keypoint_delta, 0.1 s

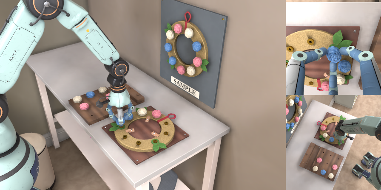R -107 742 951, 0 100 0, -10 0 99, 33, tips 0 -24 146, 22 12 146, -22 12 146. Base. Camera 790, -1 55 84, 100 2 0

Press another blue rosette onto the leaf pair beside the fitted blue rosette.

R500508500499500515502500485t500504499i496497499m504497499
